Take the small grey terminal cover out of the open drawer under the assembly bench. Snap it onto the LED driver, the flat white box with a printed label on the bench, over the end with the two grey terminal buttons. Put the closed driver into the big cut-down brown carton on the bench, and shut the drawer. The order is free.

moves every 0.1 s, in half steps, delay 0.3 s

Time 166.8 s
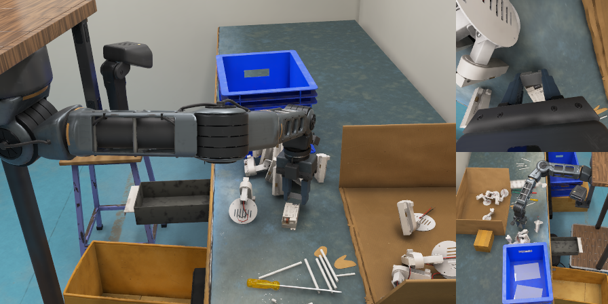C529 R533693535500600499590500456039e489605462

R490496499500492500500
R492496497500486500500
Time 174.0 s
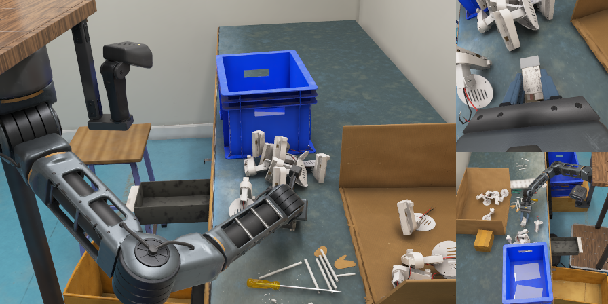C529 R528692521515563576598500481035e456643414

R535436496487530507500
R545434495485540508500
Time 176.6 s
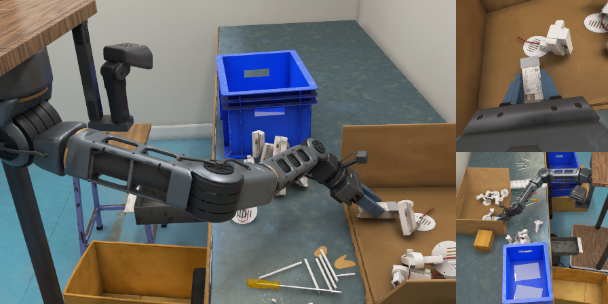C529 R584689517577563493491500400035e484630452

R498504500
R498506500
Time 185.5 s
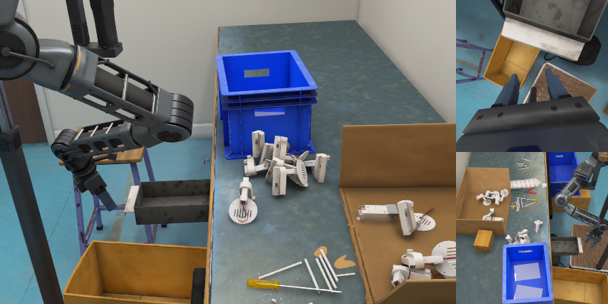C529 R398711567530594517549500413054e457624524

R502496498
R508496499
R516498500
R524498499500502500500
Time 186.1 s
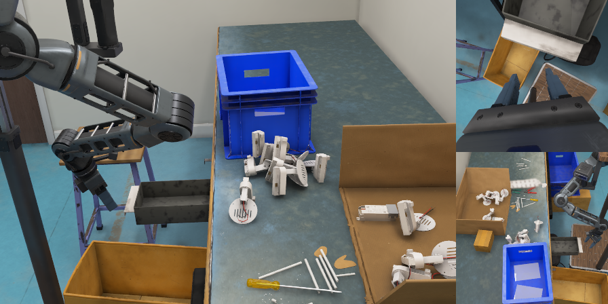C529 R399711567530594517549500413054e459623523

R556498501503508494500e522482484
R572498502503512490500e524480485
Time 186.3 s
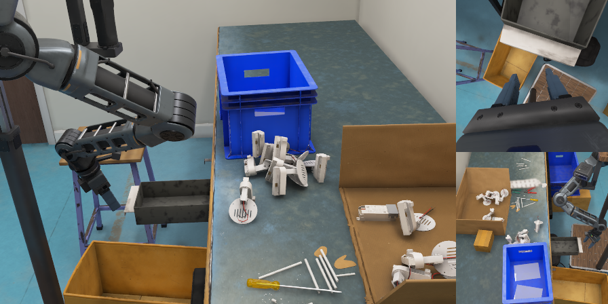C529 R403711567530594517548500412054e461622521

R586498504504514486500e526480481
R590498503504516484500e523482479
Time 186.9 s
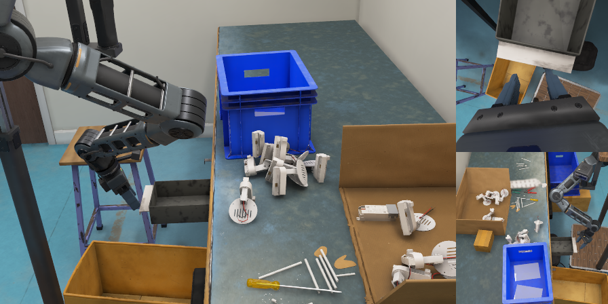C529 R421712568538591516536501407054e467618515

R595498501502518482500e514488486
R595498501502516482500e512488487
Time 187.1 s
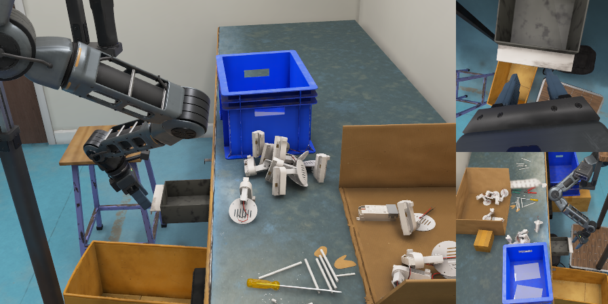C529 R429712568543589514530501405053e469617513

R595498501502516482500e511488489
R595498501500516482500e509490493
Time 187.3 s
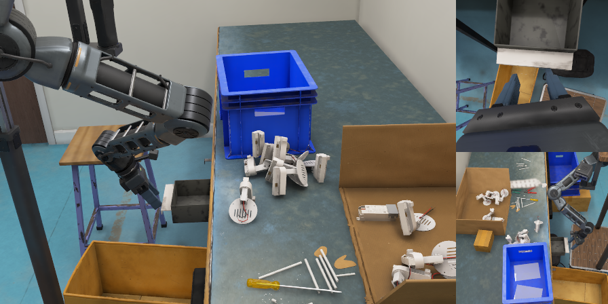C529 R438712569548587512523501403054e470616512

R587498500500514484500e507492495
R581498499502514486500e507494495
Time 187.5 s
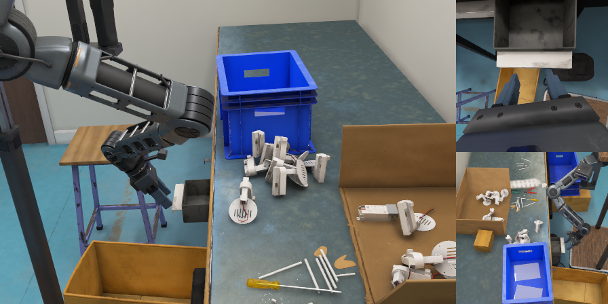C529 R446712569553584510517501402054e471615511

R569498498502512486500
R557498499499508488500
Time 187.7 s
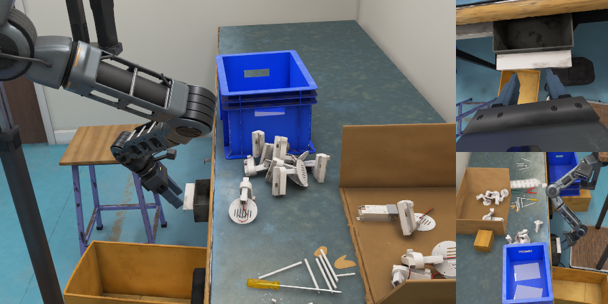C529 R454712570557582506511500401054e471614510

R545498497499504490500
R534498498
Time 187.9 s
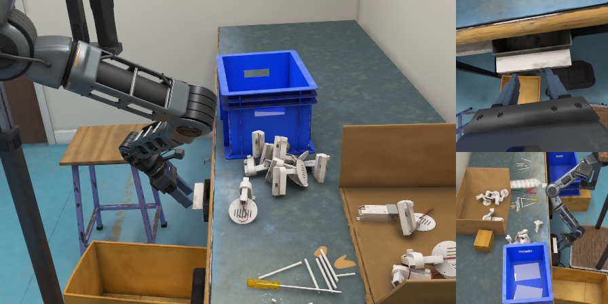C529 R461712570560580504506501400054e472614510

R525496497501500494500
R521496496500500496500
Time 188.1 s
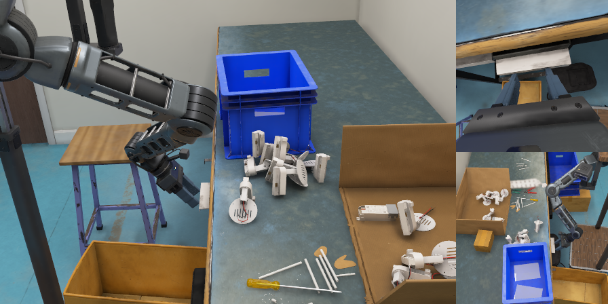C529 R465712570562578502503500400054e472614510

hold
hold
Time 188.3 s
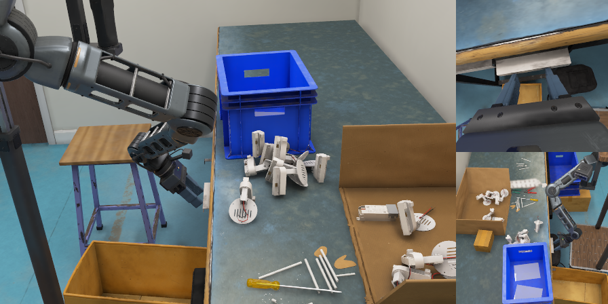C529 R466712570563578502502500400054e472614510

hold
R518496498
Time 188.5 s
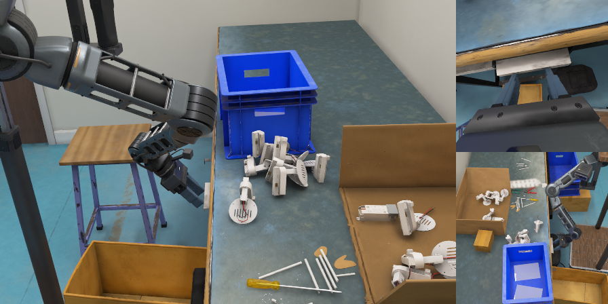C529 R467712570563578501502501400054e472614509

R520496498
R523496497
R523498497
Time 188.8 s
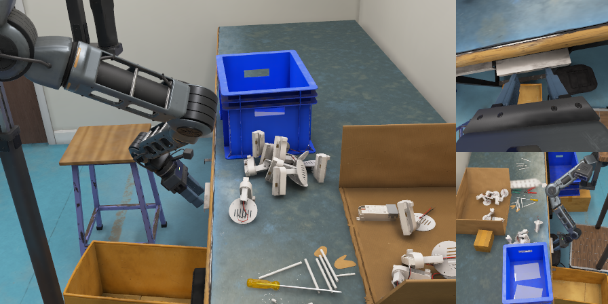C529 R467712570563578501502500400054e472614509

R525498497
R523496497
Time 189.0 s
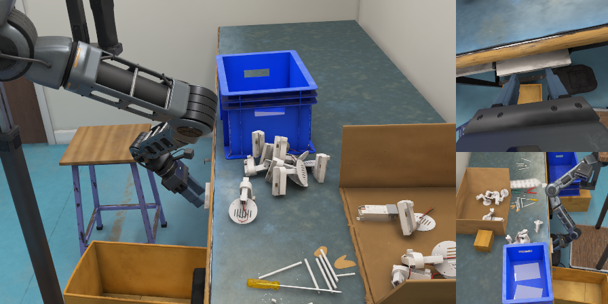C529 R467712570563578501502500400054e472614509

R523496497
R522496499
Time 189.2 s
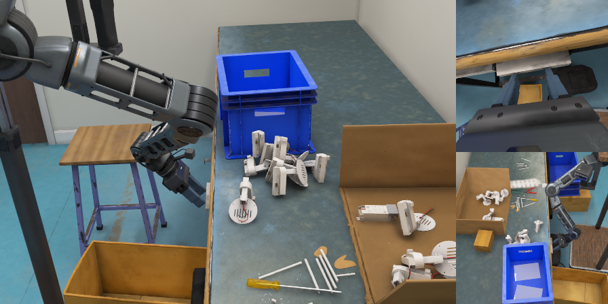C529 R468712570563578501502500400054e472614509

R522496499
R522496499
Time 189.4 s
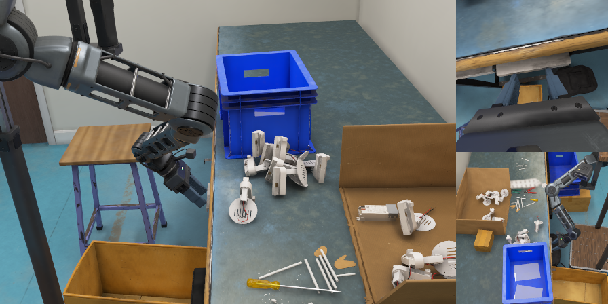C529 R469712570563578501502500400054e472614509

R525496497
R527496497
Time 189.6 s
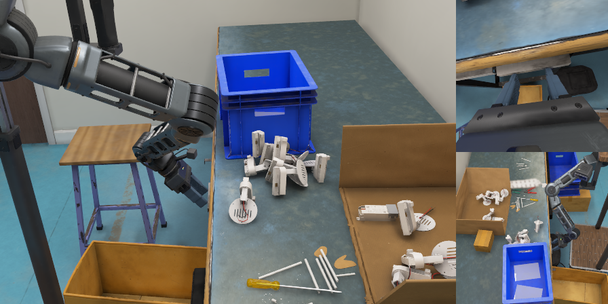C529 R469712570563578501501500400054e473614509

R530496498
R498496498500500498500
R498496498500500496500
R500498500
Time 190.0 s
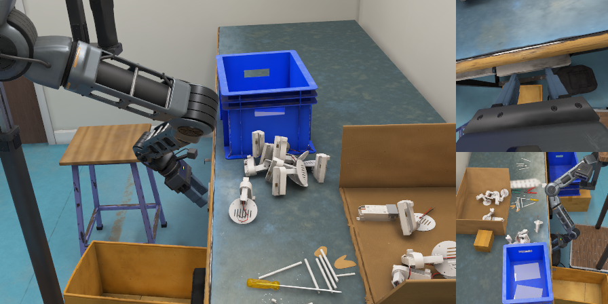C529 R469712570562578501502500400054e473613508

hold
R500496500
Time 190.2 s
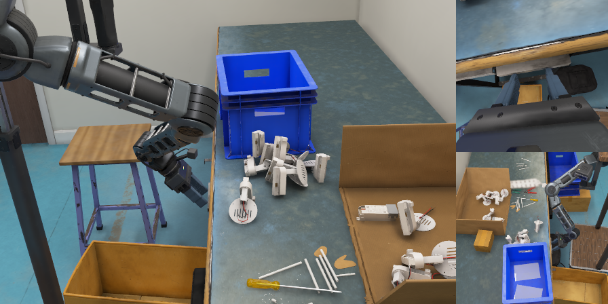C529 R469712570562578501501500400054e473614508

hold
R498496500498498498521
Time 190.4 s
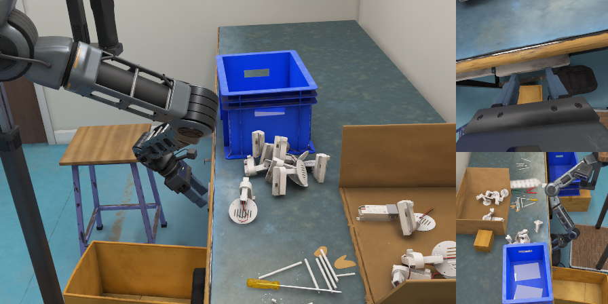C529 R469712570563578501501500400054e473614508

R492494499
R482492500500500498500
R468486498
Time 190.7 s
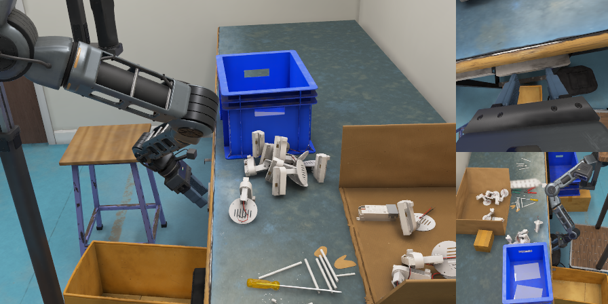C529 R469713570563578501501500400054e472614509

R458478499
R450470498
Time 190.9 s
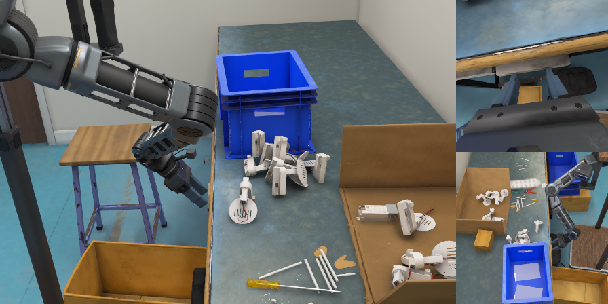C529 R468712570564577501502500400054e472614509

R448466498
R452464496e498494516
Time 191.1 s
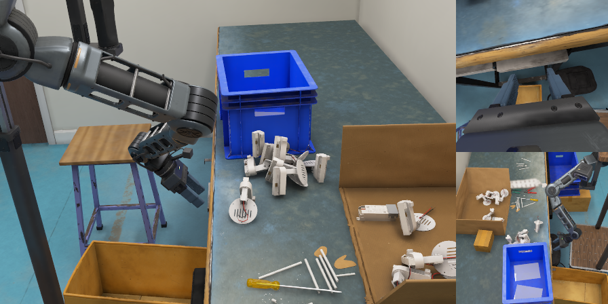C529 R465711570564577501502500400069e472615510

R460466497
R474474499
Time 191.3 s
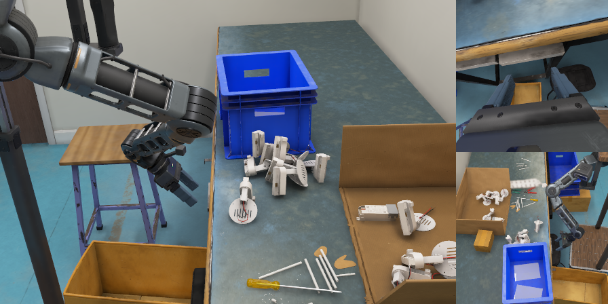C529 R459708570564577501502500400075e471615511

R484484498
R492490499
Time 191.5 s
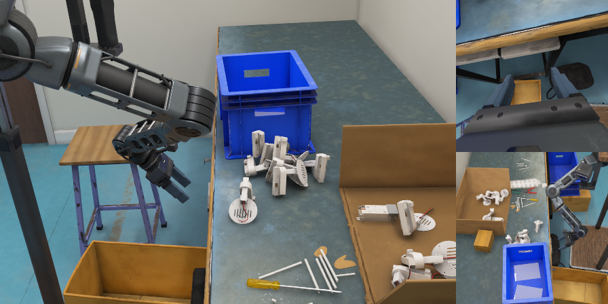C529 R455704569564577501502500400075e471614512

hold
hold
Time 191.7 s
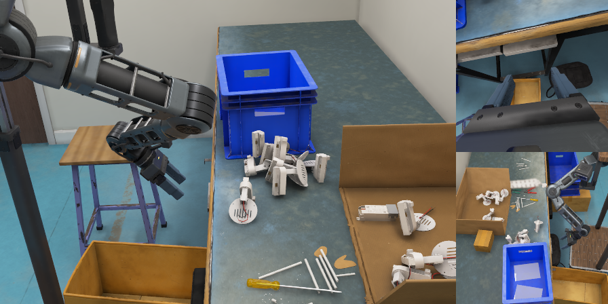C529 R452702569564577501502500400075e471614513

hold
hold
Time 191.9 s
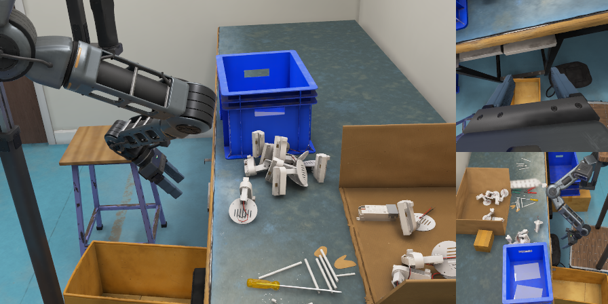C529 R452701569564577501502500400075e471614513

hold
hold
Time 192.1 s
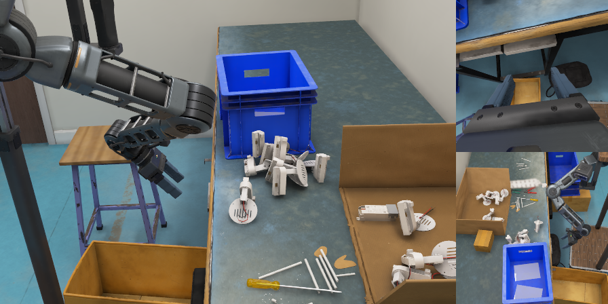C529 R452701569564577501502500400075e471614513

hold
hold
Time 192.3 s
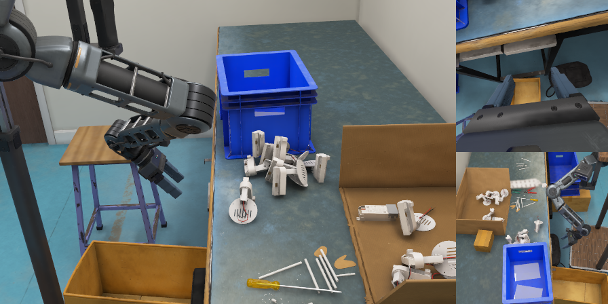C529 R452701569564577501502500400075e471614513

hold
hold
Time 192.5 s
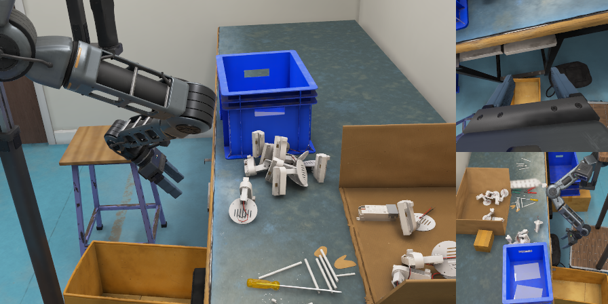C529 R452701569564577501502500400075e471614513

hold
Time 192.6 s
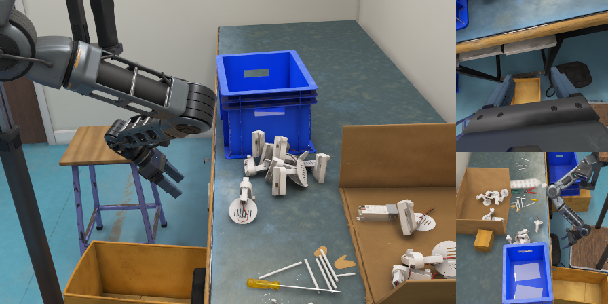C529 R452701569564577501502500400075e471614513

hold
hold
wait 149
done
